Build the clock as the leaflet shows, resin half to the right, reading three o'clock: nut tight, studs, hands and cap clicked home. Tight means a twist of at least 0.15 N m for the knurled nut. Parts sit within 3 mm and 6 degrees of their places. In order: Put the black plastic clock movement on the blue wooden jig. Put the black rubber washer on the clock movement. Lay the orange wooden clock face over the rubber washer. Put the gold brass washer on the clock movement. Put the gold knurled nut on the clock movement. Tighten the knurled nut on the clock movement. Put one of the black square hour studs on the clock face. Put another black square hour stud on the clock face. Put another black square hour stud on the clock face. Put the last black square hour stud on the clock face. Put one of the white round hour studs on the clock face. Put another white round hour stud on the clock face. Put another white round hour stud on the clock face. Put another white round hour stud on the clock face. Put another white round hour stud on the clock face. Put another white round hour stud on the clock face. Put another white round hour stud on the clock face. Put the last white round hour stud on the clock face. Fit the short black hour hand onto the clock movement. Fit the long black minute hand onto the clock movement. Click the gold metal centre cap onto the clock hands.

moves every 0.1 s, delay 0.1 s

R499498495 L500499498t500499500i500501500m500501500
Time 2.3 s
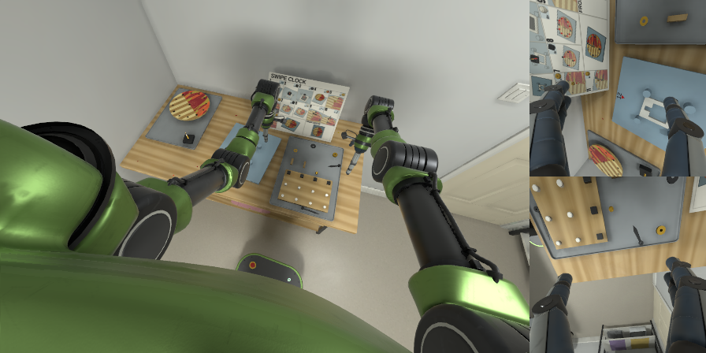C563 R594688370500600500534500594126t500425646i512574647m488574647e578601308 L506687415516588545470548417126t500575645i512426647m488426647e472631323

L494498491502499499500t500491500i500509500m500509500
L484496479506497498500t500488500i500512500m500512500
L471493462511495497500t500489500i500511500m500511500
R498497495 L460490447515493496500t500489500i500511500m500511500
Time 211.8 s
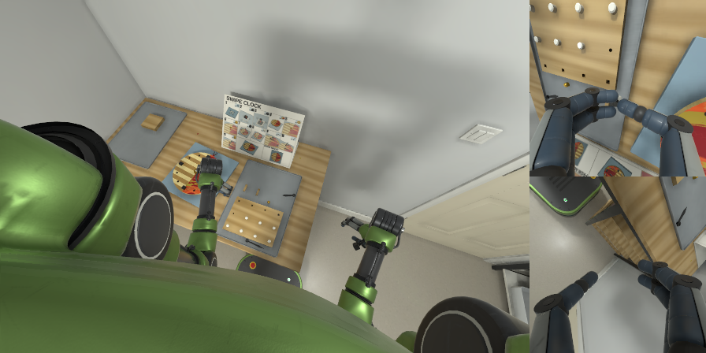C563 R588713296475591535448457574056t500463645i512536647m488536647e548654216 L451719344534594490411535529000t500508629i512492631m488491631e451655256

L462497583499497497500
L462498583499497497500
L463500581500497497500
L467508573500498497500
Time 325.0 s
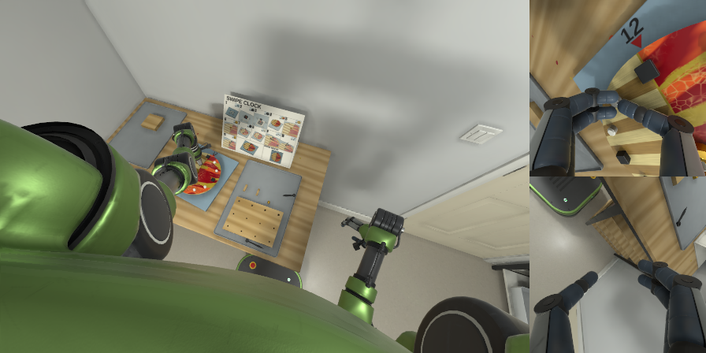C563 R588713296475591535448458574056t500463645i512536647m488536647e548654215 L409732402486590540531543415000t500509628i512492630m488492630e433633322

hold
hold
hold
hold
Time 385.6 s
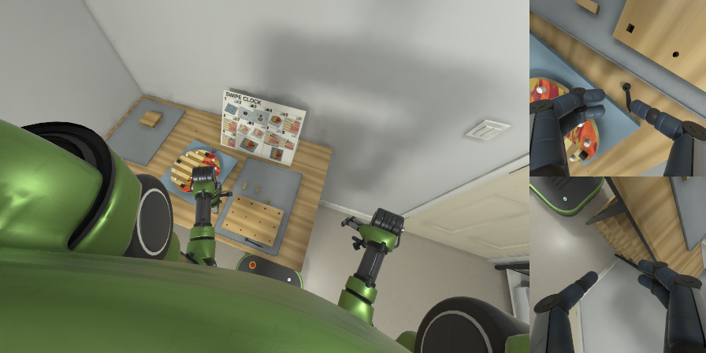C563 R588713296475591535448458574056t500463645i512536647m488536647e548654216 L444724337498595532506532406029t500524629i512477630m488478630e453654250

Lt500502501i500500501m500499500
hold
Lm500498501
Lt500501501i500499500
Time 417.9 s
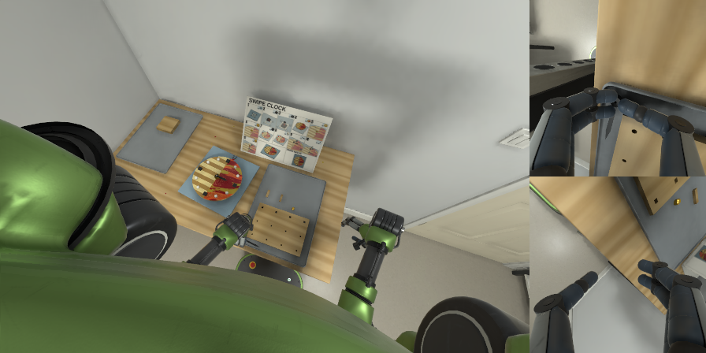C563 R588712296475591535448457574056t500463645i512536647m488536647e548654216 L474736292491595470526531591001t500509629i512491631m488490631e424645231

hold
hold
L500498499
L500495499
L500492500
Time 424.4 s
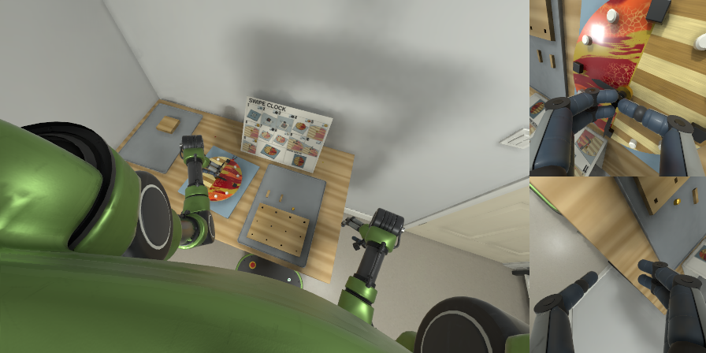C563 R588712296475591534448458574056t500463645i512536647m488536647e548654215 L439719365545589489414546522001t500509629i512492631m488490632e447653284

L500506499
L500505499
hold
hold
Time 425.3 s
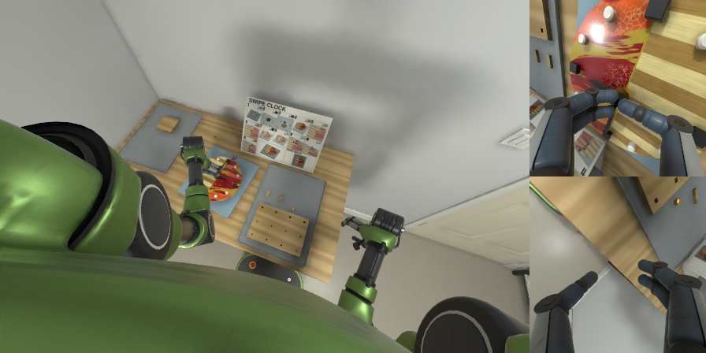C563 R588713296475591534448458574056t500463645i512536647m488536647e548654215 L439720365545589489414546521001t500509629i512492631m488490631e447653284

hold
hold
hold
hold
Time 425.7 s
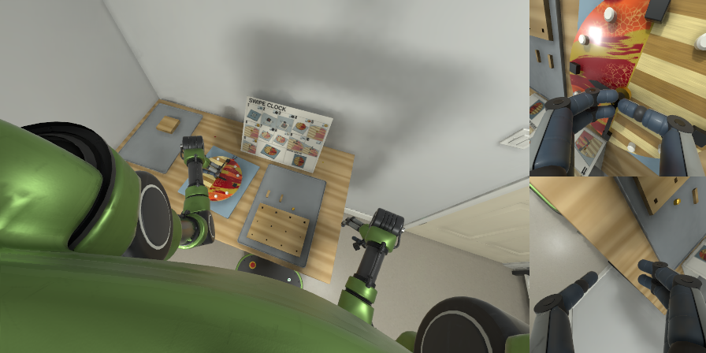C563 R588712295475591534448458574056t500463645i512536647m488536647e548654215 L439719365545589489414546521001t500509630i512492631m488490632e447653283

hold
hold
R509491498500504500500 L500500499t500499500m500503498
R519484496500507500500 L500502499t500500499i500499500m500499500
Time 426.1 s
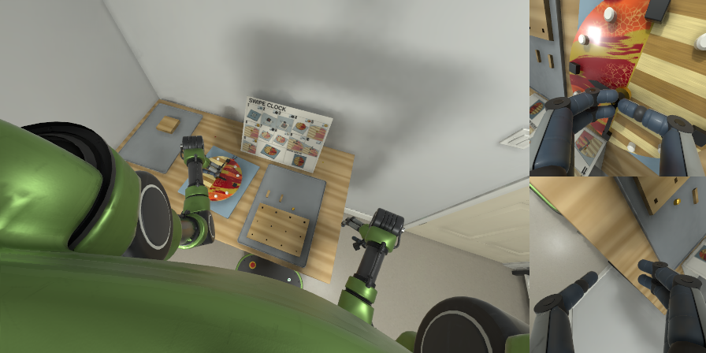C563 R588712295475591534448458574056t500463645i512536647m488536647e548654215 L439719365545589489414546521001t500509630i512492631m488490632e447653283

R532481494500511500500 L500502499t500502500i500498500m500498500
R541484493500514500500 Lt500503500i500497500m500497500
R542489493500514500500 Lt500505501i500496500m500496500
R538494494500512500500 Lt500508500i500491500m500493499
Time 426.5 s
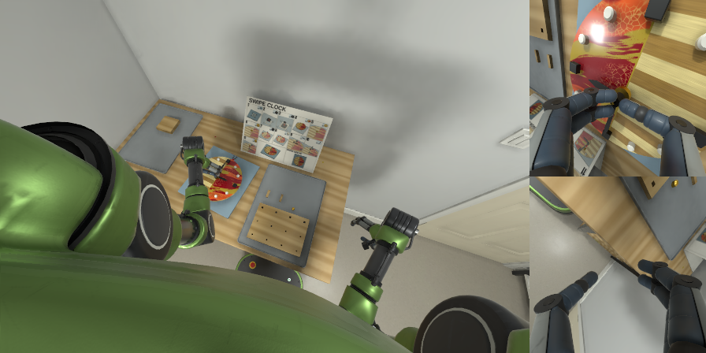C563 R598707294479590537457457579056t500463645i512536647m488536647e549655218 L439720366545589489414546522005t500511630i512490631m488488632e447653284

R529497496500509499500 L500498499t500511500i500488499m500490499
R520498496500506499500 L500496499m500492499
R512499497 L500494498t500506500
R506499498 L500491498i500498500
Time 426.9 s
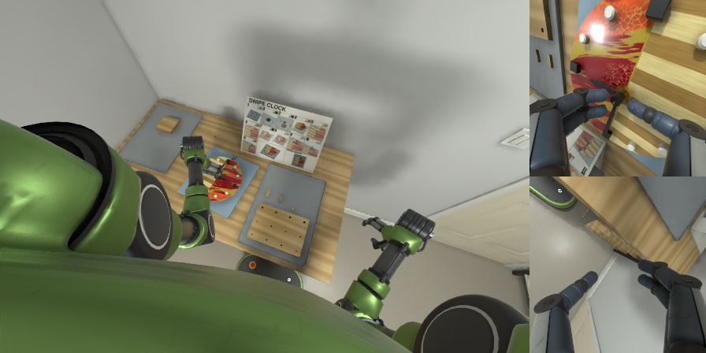C563 R607706293483591539464457583056t500463645i512536647m488536647e551655222 L439720365545589489414546522025t500521630i512479631m488479631e447653284

L500486498
L502481498
L515480493500500501500
L532482486501500502500
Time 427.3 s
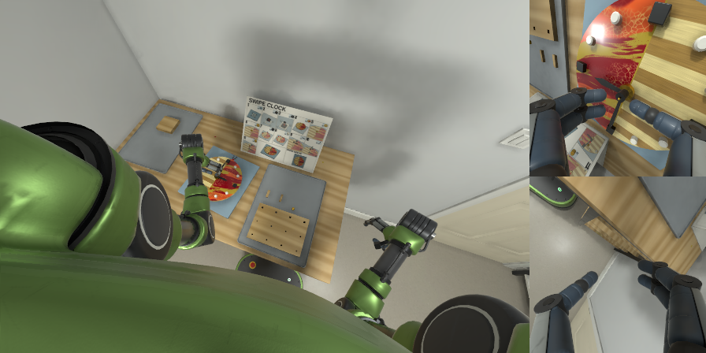C563 R608706293484591539465458584056t500463645i512536647m488536647e552655223 L439716365545589489414546522028t500523630i512478631m488478631e447653283

L553488478501500503500
L569493471501500503500
L579496467501500503500
L583498465501500503500
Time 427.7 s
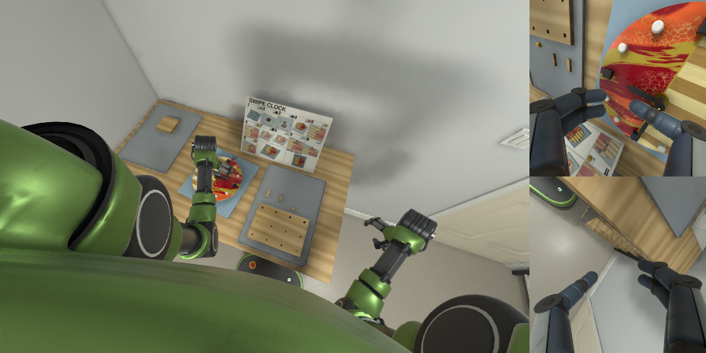C563 R608706293484591539465458584056t500463645i512536647m488536647e552655223 L455712359541590490412543522028t500523630i512478631m488478631e450654276

L585499464501501503500
L585500464500501503500
L585500464500501503500
L585500464500500503500
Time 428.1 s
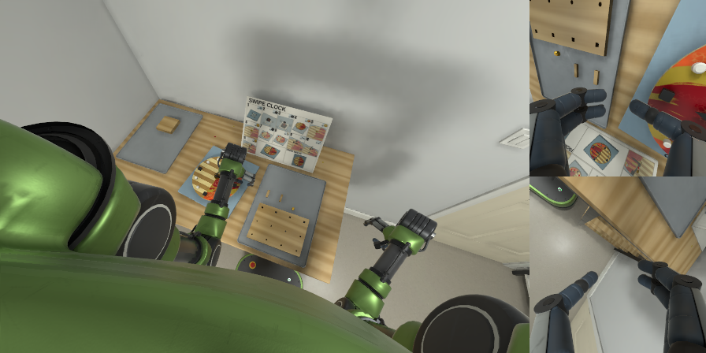C563 R608706293484591539465458584056t500463645i512536647m488536647e552655223 L480712349537592491410538523028t500523630i512478631m488478631e452655267

L585499464501500502500
L585500464501500502500
L585503464501501502500
L583508465500501503500
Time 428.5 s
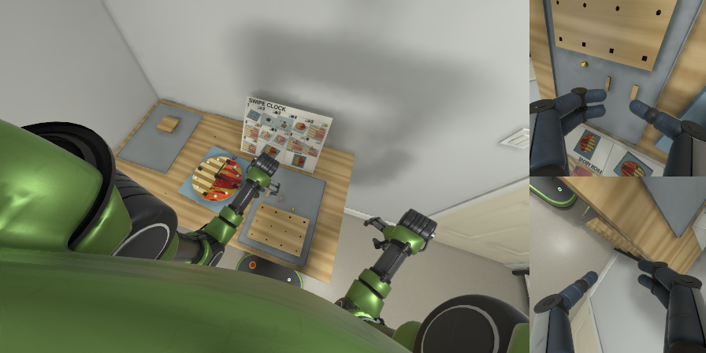C563 R608706293484591539465458584056t500463645i512536647m488536647e552655223 L506712338534594492409535523028t500523630i512478631m488478631e453655268

L574519469500501503500
L561529474
L542533481500500501500
L525531488
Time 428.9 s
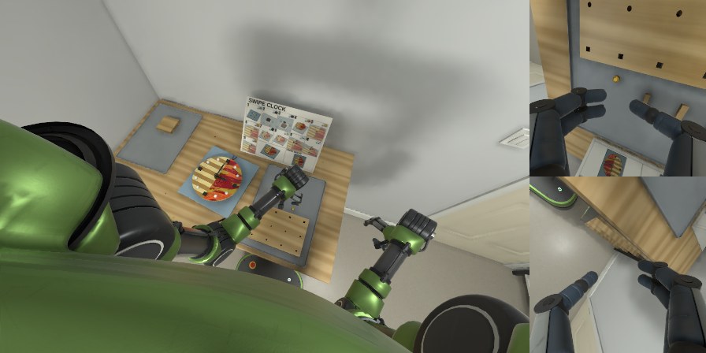C563 R608706293484591539465458584056t500463645i512536647m488536647e551655223 L528718329530595492408531524028t500523630i512478631m488478631e461654273

L512521494500500500500
hold
hold
hold
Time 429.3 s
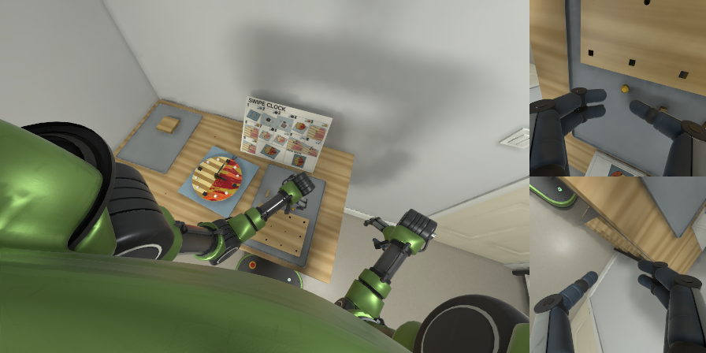C563 R608706293484591539465458584056t500463645i512536647m488536647e552655223 L533725327530595492408531524028t500523630i512478631m488478631e465653275

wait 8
L498500500
hold
hold
hold
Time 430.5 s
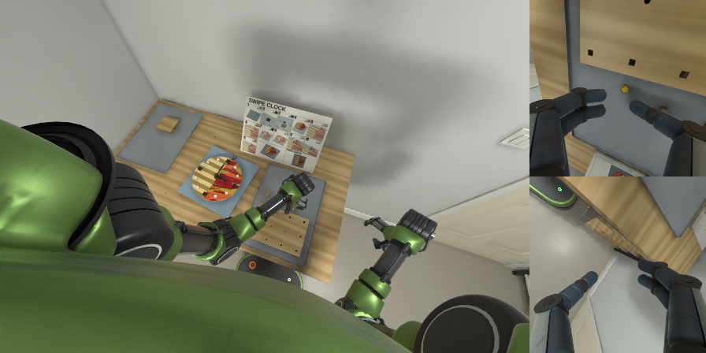C563 R608706293484591539465458584056t500463645i512536647m488536647e552655223 L533725327530595492408531524028t500523630i512478631m488478631e465653275

hold
L499509499t500495500i500505500m500505500
L498519499
L498526499t500495500i500505500m500505500
L498526499t500498499i500501499m500501499
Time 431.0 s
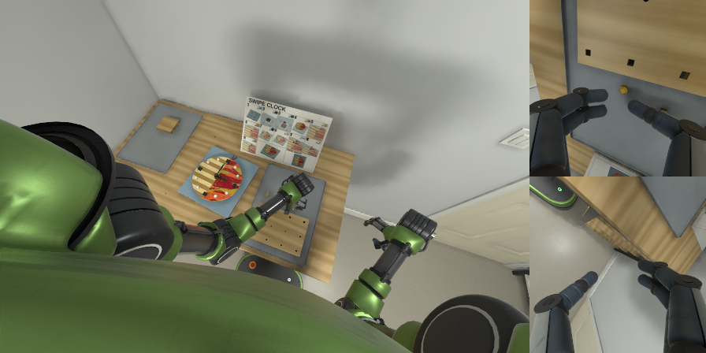C563 R608706293484591539465458584056t500463645i512536647m488536647e552655223 L533727327530595492408531524022t500520630i512481631m488481631e465653275

L499522500t500494497i500504498m500504498
L499517500t500497498i500502499m500502499
L499511500t500494497i500505498m500505498
Lt500501502i500501501m500501501
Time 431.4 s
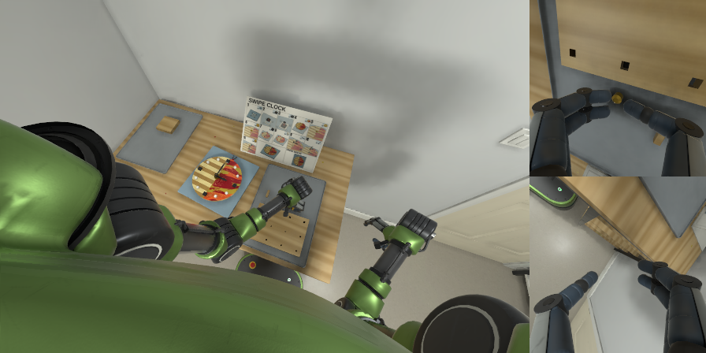C563 R608706293484591539465458584056t500463645i512536647m488536647e552655223 L533734327530595492408531524013t500515628i512484629m488484630e466653276

Lt500499500i500501500m500501500
Lt500503503i500499502m500499502
Lt500502501i500499501m500499501
hold
Lt500497501i500504500m500504500
Lt500496501i500505500m500505500
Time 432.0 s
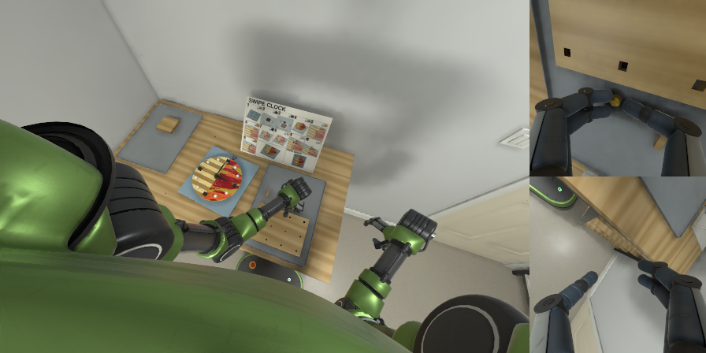C563 R608706293484591539465458584056t500463645i512536647m488536647e552655223 L533736328530595492408531524013t500515629i512485630m488485631e467653277

Lm500505500
Lt500495500i500505500m500505500
Lt500495500i500505500m500505500
L499499499t500495500i500505500m500505500
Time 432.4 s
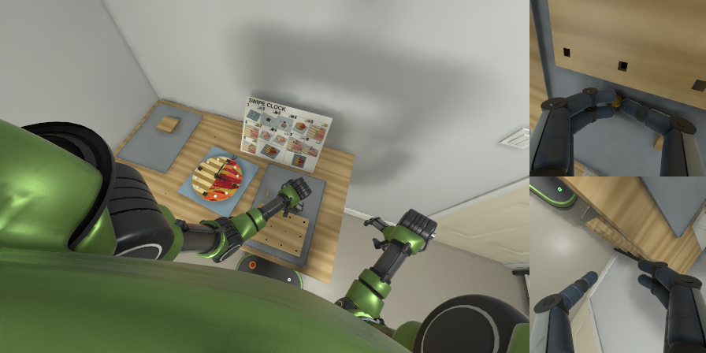C563 R608706293484591539465458584056t500463645i512536647m488536647e552655223 L532736327530595492408531524004t500511630i512490631m488490631e467653276

Lt500499499i500501499m500501499
Lt500497497i500502498m500502498
Lt500496496m500503497
L500500499i500503498m500504498
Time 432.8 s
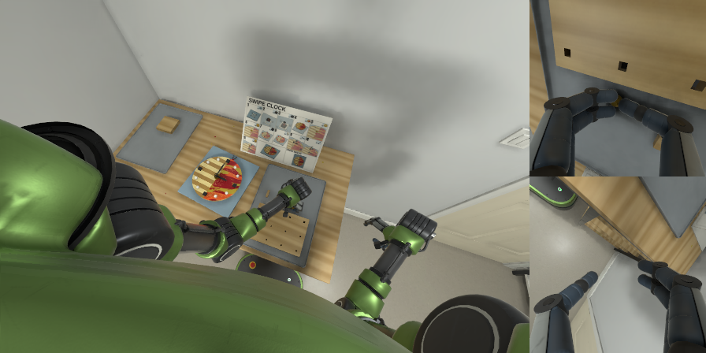C563 R608706293484591539465458584056t500463645i512536647m488536647e552655223 L532736327530595492408531524001t500510630i512491631m488491631e467653276

hold
L499501499t500497499
hold
hold
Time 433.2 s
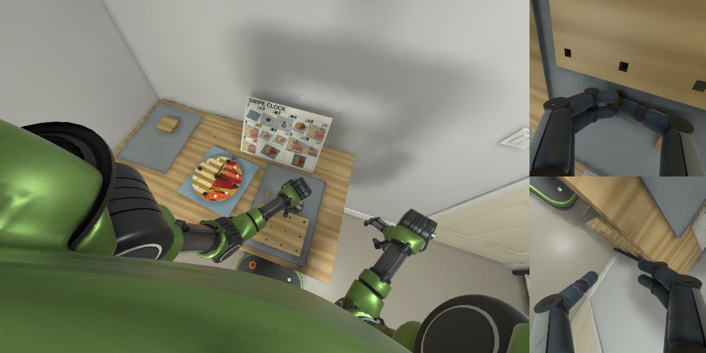C563 R608706293484591539465458584056t500463645i512536647m488536647e552655223 L533736327530595492408531524000t500508629i512491631m488491631e467653276

hold
hold
hold
L499499499
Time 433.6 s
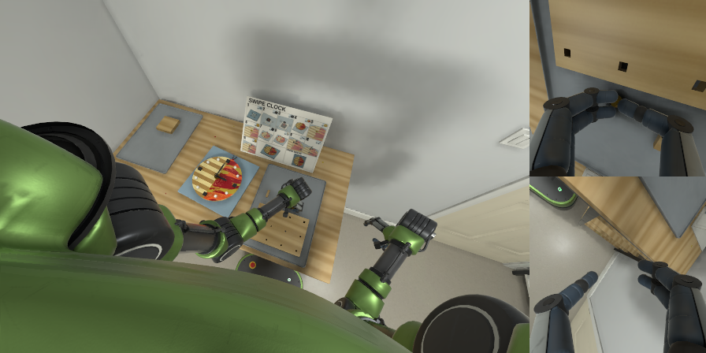C563 R608706293484591539465458584056t500463645i512536647m488536647e552655223 L533736327530595492408531524000t500509629i512491630m488491631e467653277

L499496499
L499493499
L499490500
L498484500
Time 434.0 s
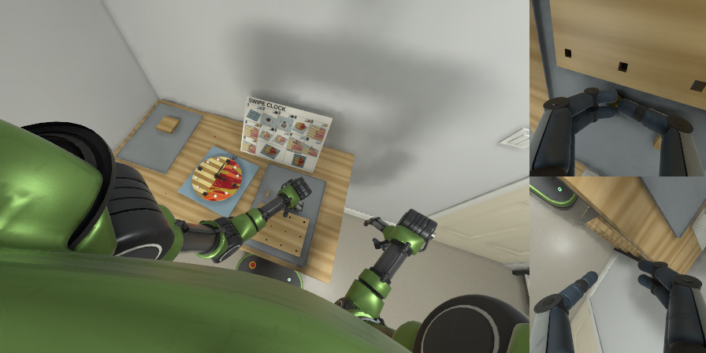C563 R608706293484591539465458584056t500463645i512536647m488536647e552655223 L532735327530595492408531524000t500508629i512491631m488491631e466653276

L495477501500500499500
L484468506500500498500
L470460511499500497500
L454454518499500496500
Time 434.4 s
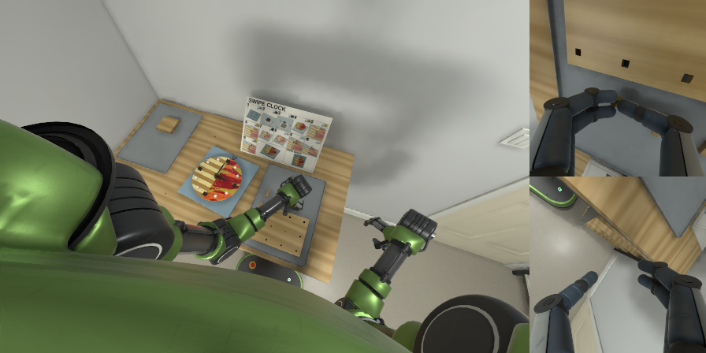C563 R608706293484591539465458584056t500463645i512536647m488536647e551655223 L531729328530595492408531524000t500508629i512491631m488491631e464654275

L441453522499500496500
L430460527499500495500
L422471529499500495500
L417483532499500495500
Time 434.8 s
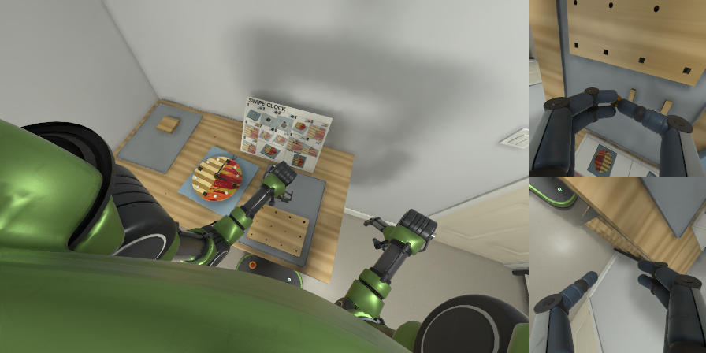C563 R608706293484591539465458583056t500463645i512536647m488536647e552655223 L516716334535593491410536524000t500508629i512491631m488491631e456655270

L415492533499500495500
L414497533499500496500
L414499533499500496500
L413500533499500496500
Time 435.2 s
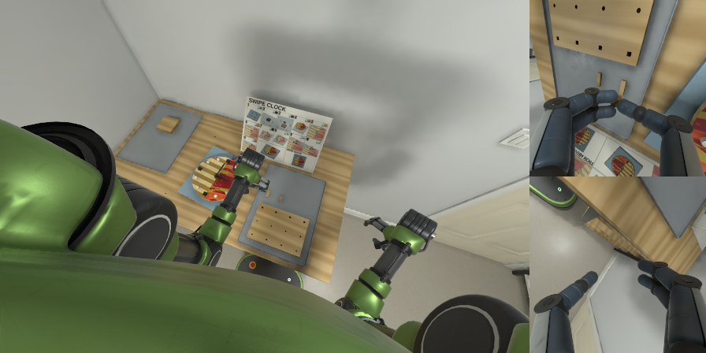C563 R608706293484591539465458583056t500463645i512536647m488536647e552655223 L491711344541591489412542523000t500508629i512492631m488491631e452655266

L413500534499500496500
L413500534499500495500
L414500533499500496500
L419500531499500496500
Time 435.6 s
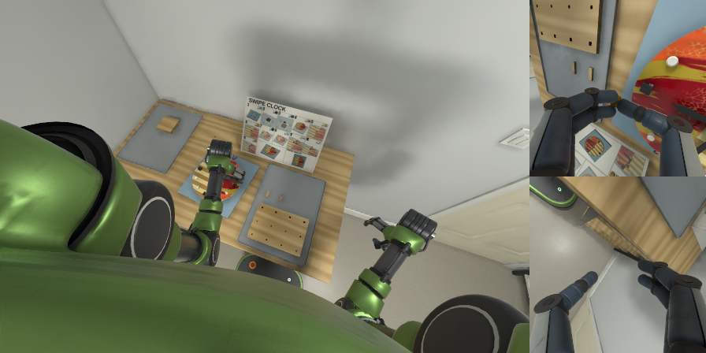C563 R608706293484591539465458583056t500463645i512536647m488536647e552655223 L465711355545588488415547523000t500508629i512492631m488491631e451655271

L428500527500500497500
L446505520500500498500
L465510512
L482510506
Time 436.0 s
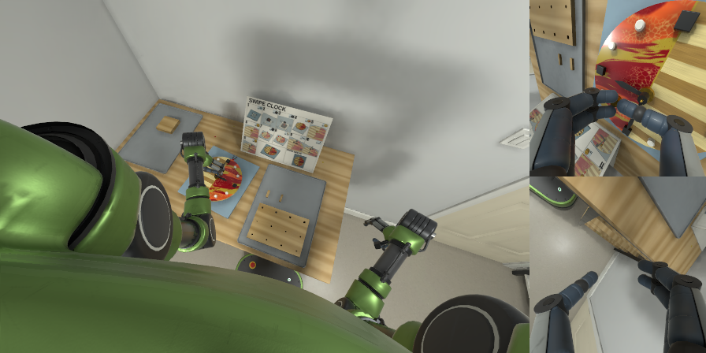C563 R608706293484591539465458584056t500463645i512536647m488536647e552655223 L443711363550586487417551522000t500508629i512492631m488491631e448653282

L492506502
hold
hold
hold
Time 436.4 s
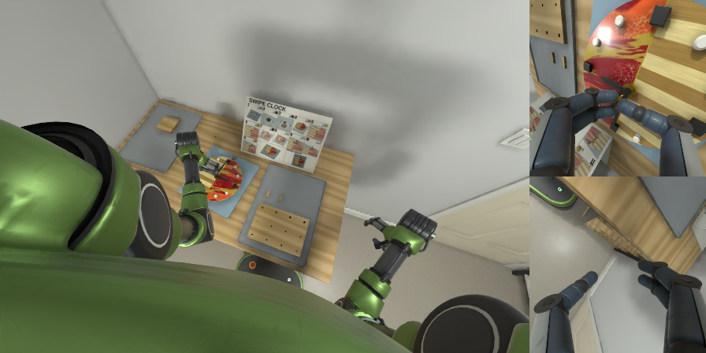C563 R608706293484591539465458584056t500463645i512536647m488536647e552655223 L439714365550586487417551522000t500508629i512492631m488491631e446653285

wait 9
L501499499
hold
hold
L500503499
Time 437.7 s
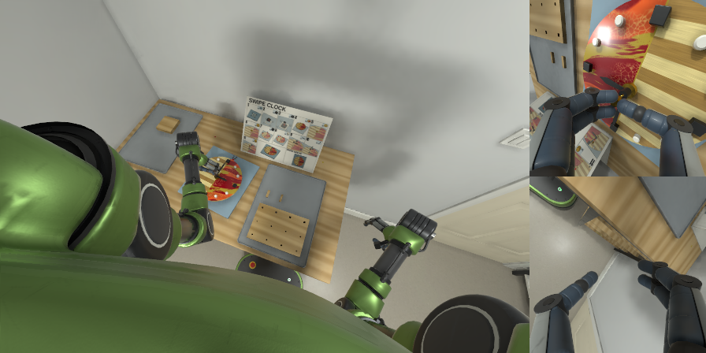C563 R608706293484591539465458584056t500463645i512536647m488536647e552655223 L439714365549586487417551522000t500508629i512492631m488491631e446653285

L500505499500500499500
L500507499
L500507499
L500506499
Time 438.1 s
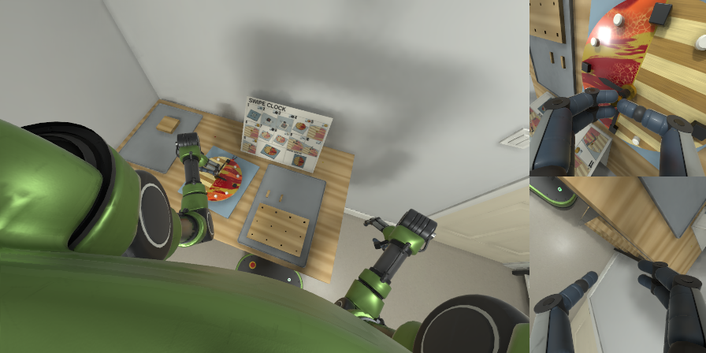C563 R608706293484591539465458584056t500463645i512536647m488536647e552655223 L439716365550585487417552522000t500508629i512492631m488491631e446653285

L500505499
hold
hold
hold
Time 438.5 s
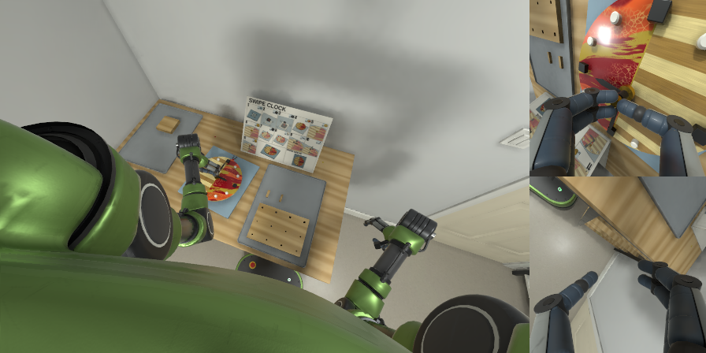C563 R608706293484591539465458584056t500463645i512536647m488536647e552655223 L439717365550585487417552522000t500508629i512492631m488491631e446653285

hold
L500503499
L500506499
L500507499
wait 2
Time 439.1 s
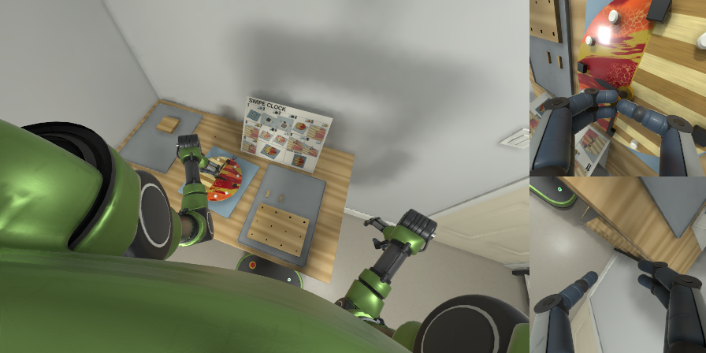C563 R608706293484591539465458584056t500463645i512536647m488536647e552655223 L439718366550586487417552522000t500507628i512492630m488491631e446652286

hold
L501501499
L501498499
L501496499
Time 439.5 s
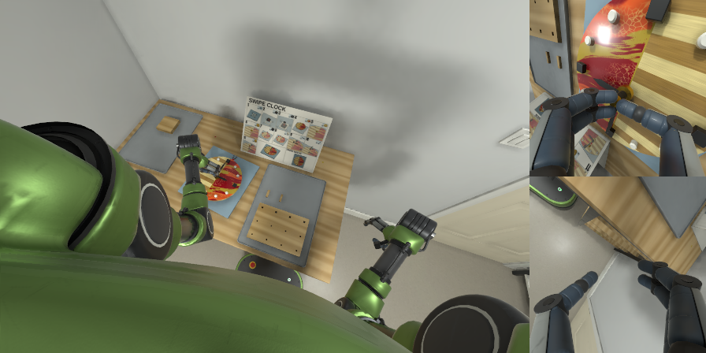C563 R608706294484591539465458583056t500463645i512536647m488536647e552655224 L438718366550586487417552522000t500507628i512491630m488491631e446652286

L501494499
hold
hold
hold
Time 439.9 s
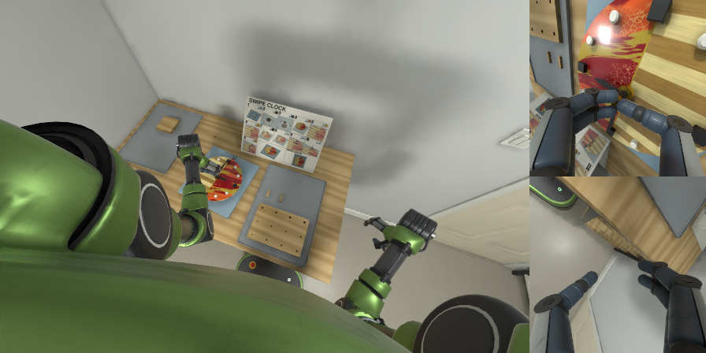C563 R608706293484591539465458584056t500463645i512536647m488536647e552655223 L439718365550585487417552522000t500508629i512492631m488492631e446653285

hold
hold
Lt500497499
Li500501500
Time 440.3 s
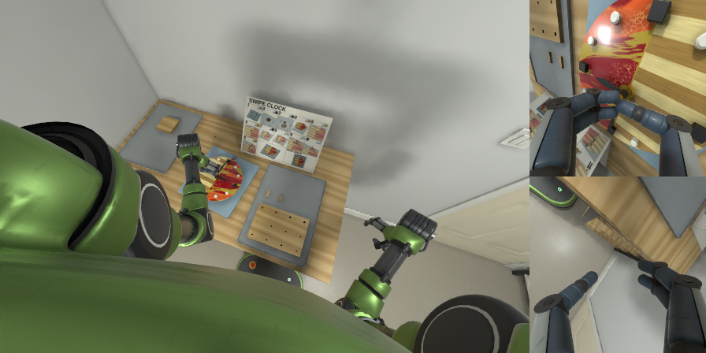C563 R608706293484591539465458584056t500463645i512536647m488536647e552655223 L439717366550585487417552522000t500506628i512494629m488494630e446653285

Lm500501500
Li500501500
Lt500498499i500501500
hold
Li500501500
hold
L501497498m500501500
L501495498
L501493498i500501500
L501491499t500497499
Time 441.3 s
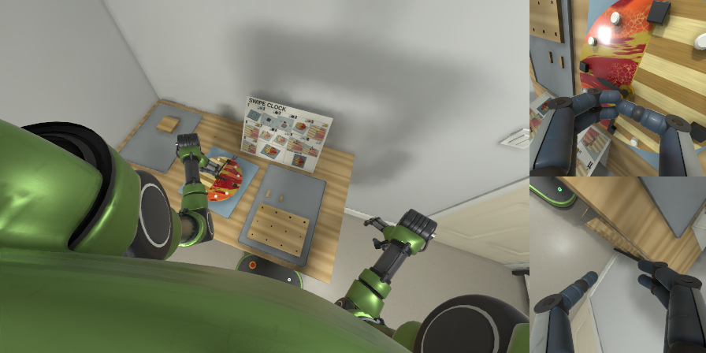C563 R608706293484591539465458584056t500463645i512536647m488536647e552655223 L439716365550585487417552522000t500506629i512495630m488495630e446653285

L500493499m500501499
hold
Lt500498499i500502499m500502499
hold
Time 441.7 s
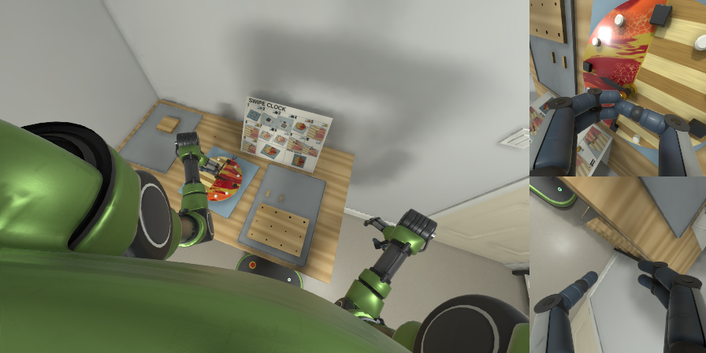C563 R608706293484591539465458584056t500463645i512536647m488536647e552655223 L439714365550585487417552522000t500505628i512495630m488495630e446653285

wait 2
L500496499
L500493499t500503500i500497500m500497500
L500488499t500512501i500489501m500489501
L500484498t500515501i500484501m500484501
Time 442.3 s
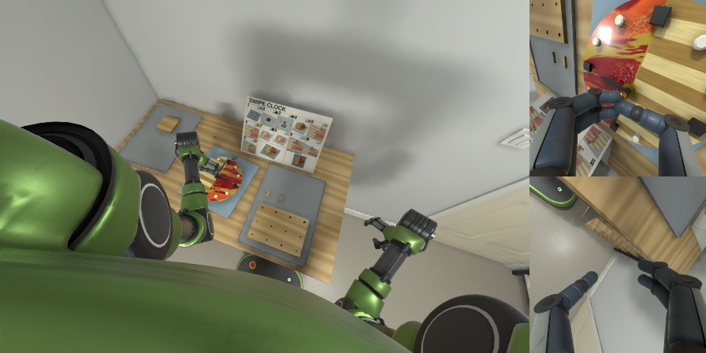C563 R608706293484591539465458584056t500463645i512536647m488536647e552655223 L439714365550585487417552522000t500505628i512495630m488495630e446653285

L500480499t500515501i500485501m500485501
L500476499
L500467499
L500457499
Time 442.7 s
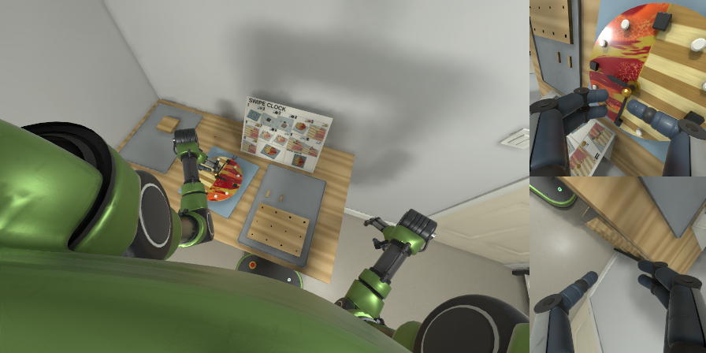C563 R608706293484591539465458584056t500463645i512536647m488536647e552655223 L439708365550586487417552522024t500521629i512479631m488480631e446653285

L500447499
L500442498
L500445498
L500452498
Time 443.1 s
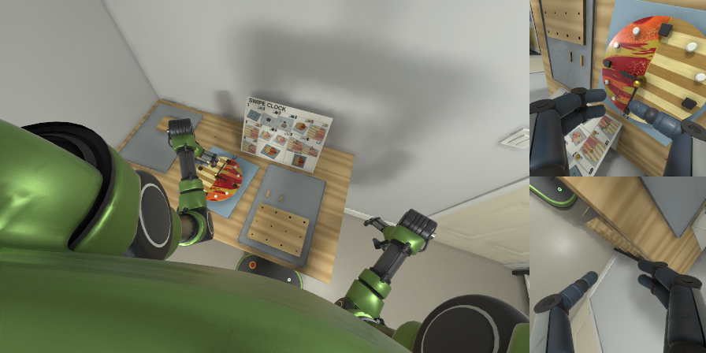C563 R608706293484591539465458584056t500463645i512536647m488536647e552655223 L439694365550586487417552522028t500523630i512478631m488478631e446652286

L500465498
L500476498
L500486499
hold
